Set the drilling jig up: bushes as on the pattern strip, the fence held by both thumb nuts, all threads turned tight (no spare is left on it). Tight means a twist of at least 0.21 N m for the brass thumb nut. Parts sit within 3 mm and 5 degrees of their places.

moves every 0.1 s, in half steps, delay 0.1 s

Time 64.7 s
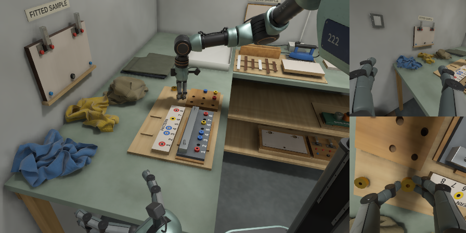C537 R515639480500600500522500402022t500478645i512517646m488519647e593563478 L479601318429507570570506571126t500575645i512426647m488426647e600590287

R504464414500464500500
R502484406500464500500
R502496402500464500500
R502496397500462500500
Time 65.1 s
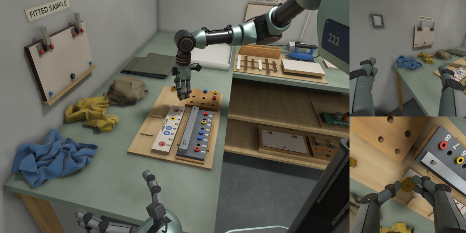C537 R515634463500600501546501411022t500478645i512517646m488519647e594570472 L479601318429507570570506571126t500575645i512426647m488426647e600590287

R504496398498462499500
R504498398498462499500
R503498400500462500500
R502498402500464500500
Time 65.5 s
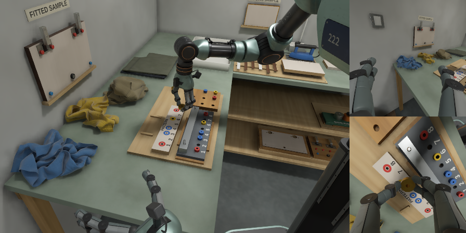C537 R516633442500600500569500427022t500478645i512517646m488519647e594582455 L479601318429507570570506571126t500575645i512426647m488426647e600590287

R503498400500464500500
R504498398500462500500
R504498403500462500500
R502498409500464500500
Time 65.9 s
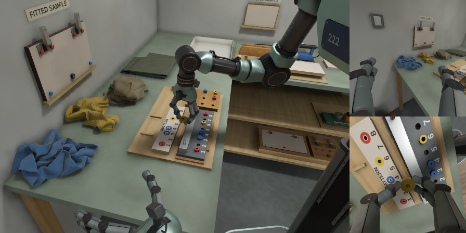C537 R516633421500600500586500448022t500478645i512517646m488519647e594591430 L479601318429507570570506571126t500575645i512426647m488426647e600590287

R503498423500464500500
R503498435500462500500
R503498460500466500500
R501500478499472502500
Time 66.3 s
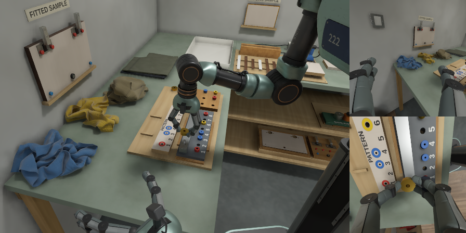C537 R517633405500600500596500472022t500478645i512517646m488519647e594592412 L479601318429507570570506571126t500575645i512426647m488426647e600590287

R501502491499480502500
R502504497
R503502499
R502500501500500500500
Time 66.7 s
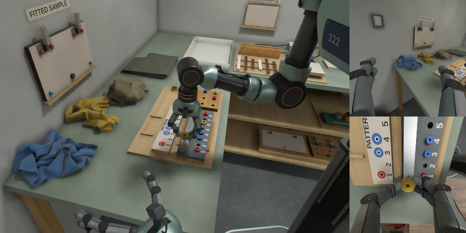C537 R517634403500600500599500484022t500478645i512517646m488519647e595592411 L479601318429507570570506571126t500575645i512426647m488426647e600590287

hold
R502498501
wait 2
R503500502
R503504502
R503508502
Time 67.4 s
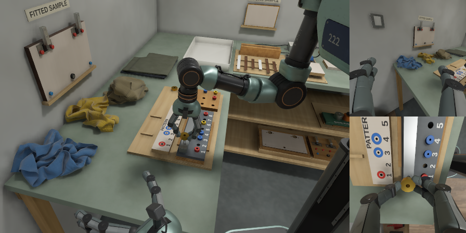C537 R517635404500600500599500484022t500478645i512517646m488519647e595592411 L479601318429507570570506571126t500575645i512426647m488426647e600590287

R503510502
R503510502
R503508499
R503508499i500492498m500490496
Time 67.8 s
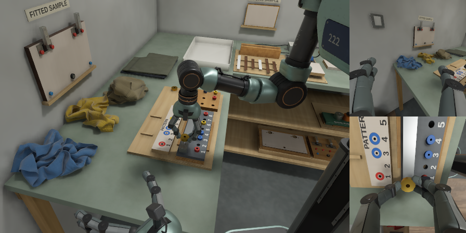C537 R517637404500600500599500484022t500478645i512517646m488519647e595592411 L479601318429507570570506571126t500575645i512426647m488426647e600590287

R502508501
R502508501
R502510501
R502510501
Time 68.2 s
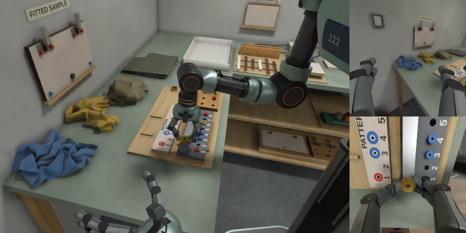C537 R517639404500600500599500484022t500478645i512517647m488519646e596592412 L479601318429507570570506571126t500575645i512426647m488426647e600590287

R502508501
R502498501
hold
hold
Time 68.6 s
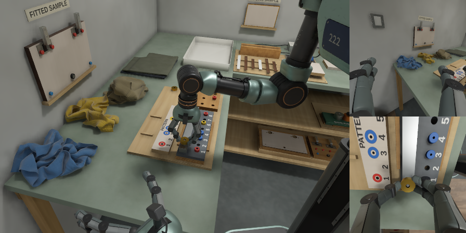C537 R517640404500600500599500484022t500478645i512517647m488518646e596592412 L480601318429507570570506571126t500575645i512426647m488426647e600590287

hold
hold
hold
R502498501500508500500
R503498502500546500500
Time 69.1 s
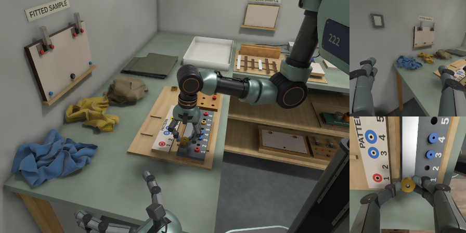C537 R517640404500600500598500482022t500478645i512517647m488518646e596592412 L479601318429507570570506571126t500575645i512426647m488426647e600590287

R504498500500588500500t500510497i500493498m500492498
R504498500500610500500i500494498
R503500499500614500500t500509497
R503500499500616500500m500493498
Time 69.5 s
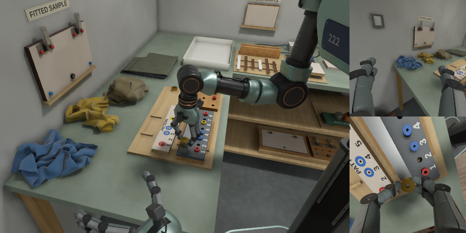C537 R517640404500600500563500423022t500478645i512517647m488519646e596592411 L479601318429507570570506571126t500575645i512426647m488426647e600590287

R503498499500616500500i500495498
R503500499500618500500
R503500499500616500500
R503498499500618500500
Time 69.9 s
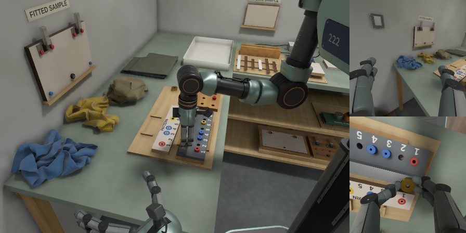C537 R517640403500600500486500401023t500478645i512517647m488519646e596592411 L479601318429507570570506571126t500575645i512426647m488426647e600590287

R502498501500618500500
R502500501500616500500
R502500501500618500500
R502498501500616500500
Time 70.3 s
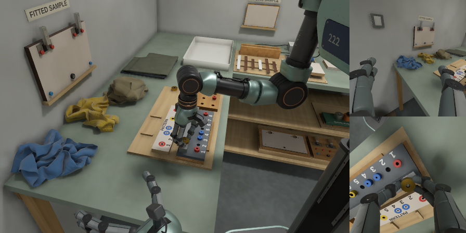C537 R517640403500600500417500445023t500478645i512517647m488519646e596592411 L479601318429507570570506571126t500575645i512426647m488426647e600590287

R502498501500616500500
R500500500500618500500
R500500500500618500500
R502498501500614500500
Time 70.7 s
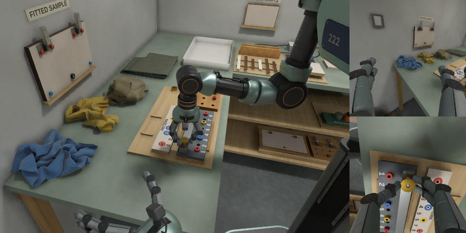C537 R517640403501600500403501523023t500478645i512517646m488519646e595592411 L479601318429507570570506571126t500575645i512426647m488426647e600590287

R502500501500618500500
R501500503500618500500
R501498503500616500500
R501498503500616500500
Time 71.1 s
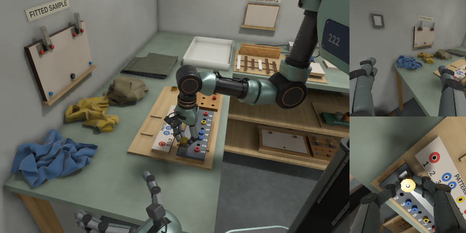C537 R517640403501600499452501588023t500478645i512517646m488519646e595592411 L479601318429507570570506571126t500575645i512426647m488426647e600590287

R501500503500618500500
R502500504500616500500
R503500502502618501500
R503500502502616501500
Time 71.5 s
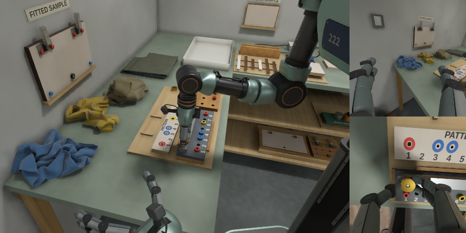C537 R517640404500600500533500594023t500478645i512517646m488519646e595592411 L479601318429507570570506571126t500575645i512426647m488426647e600590287

R503498502500616500500
R503500502500618500500
R503500502500612500500
R503498502500572500500
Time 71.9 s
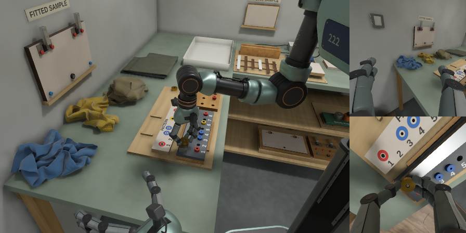C537 R517640404500600500591500540023t500478645i512517646m488519646e595592411 L479601318429507570570506571126t500575645i512426647m488426647e600590287

R503498502500528500500
hold
hold
R502498501500494500500t500506498i500496499m500495498
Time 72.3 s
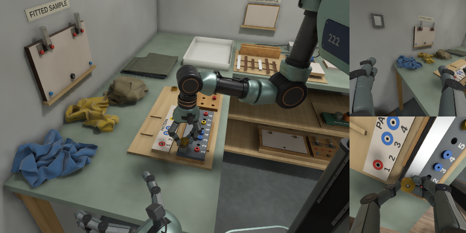C537 R517640404500600500596500529023t500478645i512517646m488519646e596592411 L479601318429507570570505571126t500575645i512426647m488426647e600590287

R502498501500482500500t500502500i500499500m500498500
R503496499499444502500t500499500i500501500m500501500
R503494499499408502500t500498500i500502500m500502500
R503496499500388500500t500497500i500503500m500504500
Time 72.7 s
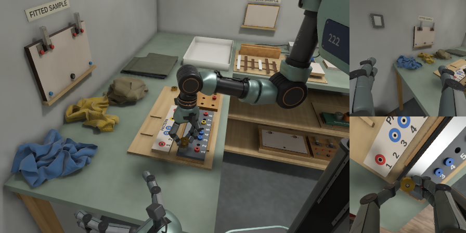C537 R517640404500600500579501562027t500476645i512519647m488520646e596592412 L479601318429507570570506571126t500575645i512426647m488426647e600590287

R503496499500386500500i500503500m500504500
R503498499500382500500
R503498499500382500500t500501500i500504500m500503500
R503498499500382500500t500501500i500504500
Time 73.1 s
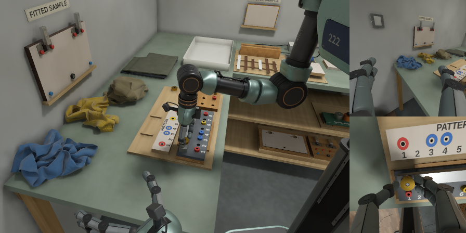C537 R517640404500600500509500600031t500474645i512522647m488523647e596592411 L479601318429507570570506571126t500575645i512426647m488426647e600590287

R503498499500382500500t500499500
R503498502500384500500t500499500
R503498502500386500500
R503498502500384500500
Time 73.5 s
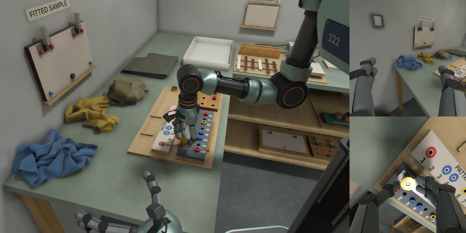C537 R517639404500600500432500573034t500474645i512525647m488525647e596592411 L479601318429507570570506571126t500575645i512426647m488426647e600590287

R502498501500384500500
R502498501500382500500
R502498501500384500500
R502500501500384500500
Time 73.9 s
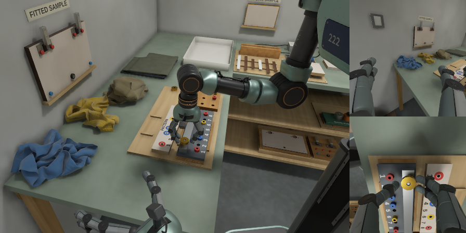C537 R517639404500600500400500499034t500474645i512525647m488525647e596592411 L479601318429507570570506571126t500575645i512426647m488426647e600590287

R502500501500382500500
R502498501500384500500
R501498503500386500500
R501498503500384500500
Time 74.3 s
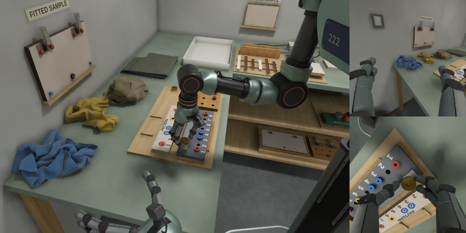C537 R517639404500600500433500426034t500474645i512525647m488525647e596592411 L479601318429507570570506571126t500575645i512426647m488426647e600590287

R499498502500382500500
R500498500500382500500
R500498500500382500500
R500498500500384500500
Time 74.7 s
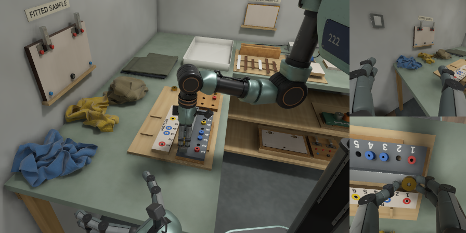C537 R517639404500600500510500401034t500474645i512525647m488525647e596592412 L479601318429507570570506571126t500575645i512426647m488426647e600590287

R500500500500382500500
R500500500500384500500
R500500500500382500500
R501500498500384500500
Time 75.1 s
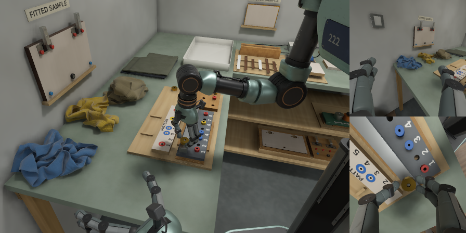C537 R517640404500600500581500441034t500474645i512525647m488525647e595592412 L479601318429507570570506571126t500575645i512426647m488426647e600590287

R503500499500392500500
R503498499499428502500
hold
hold
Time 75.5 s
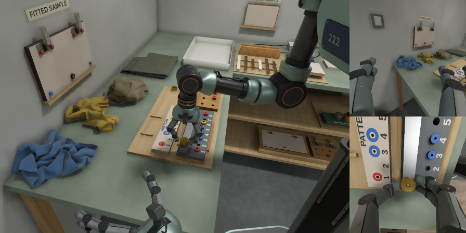C537 R517640404500600499599500489034t500474645i512525647m488525647e595592412 L479601318429507570570506571126t500575645i512426647m488426647e600590287

hold
R502500501500504500500t500505500i500494500m500495500
R502500501500510500500
R502498501500520500500t500505500m500495500
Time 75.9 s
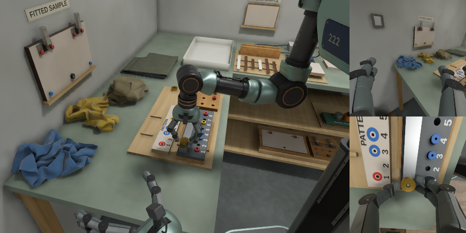C537 R517640404500600499599500486028t500477645i512521647m488522647e595592412 L479601318429507570570506571126t500575645i512426647m488426647e600590287

R502498501500534500500t500501499i500499499m500499499
R502498501500564500500t500504499i500497499m500498499
R502498501500596500500t500507497i500495498m500495498
R502498501500610500500t500506498i500496498
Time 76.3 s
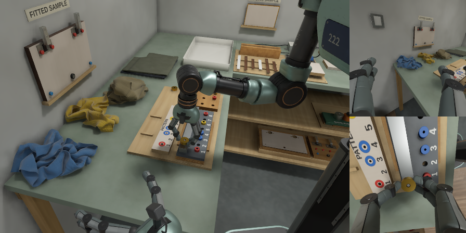C537 R517640404500600500584500446024t500479645i512519646m488521646e595592412 L479601318429507570570506571126t500575645i512426647m488426647e600590287

R502498501500614500500t500506498i500496498m500493498
R502498501500614500500i500496499
R502498501500616500500
R502498501500614500500t500506498i500495499m500492498
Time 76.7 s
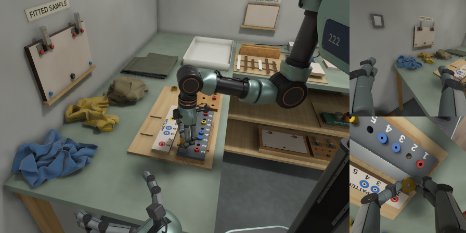C537 R517640404500600500518500402023t500480645i512519646m488521646e596592412 L479601318429507570570506571126t500575645i512426647m488426647e600590287

R502498501500616500500
R502498501500614500500
R502498501500614500500
R502498501500614500500
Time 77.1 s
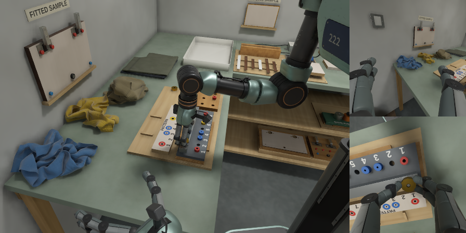C537 R517640404500600500440500420023t500480645i512518646m488520646e596592411 L479601318429507570570506571126t500575645i512426647m488426647e600590287

R502498501500612500500
R502498501500614500500
R502498501500614500500
R502498501500614500500
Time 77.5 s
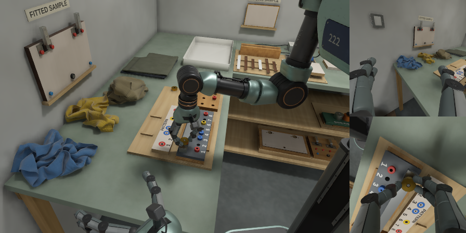C537 R517640403500600500401500489023t500480645i512518646m488520646e596592411 L479601318429507570570506571126t500575645i512426647m488426647e600590287

R502498501500614500500
R502498501500614500500
R502498501500614500500
R503498502500614500500
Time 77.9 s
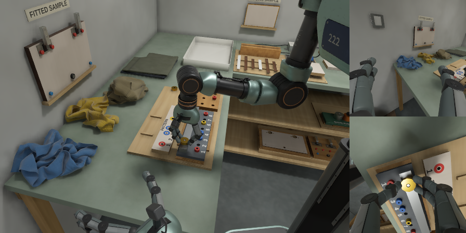C537 R517640403500600500424500565023t500479645i512518646m488520646e596592411 L479601318429507570570505571126t500575645i512426647m488426647e600590287

R503498502500612500500
R502498501500614500500
R502498501500616500500
R502498501500614500500
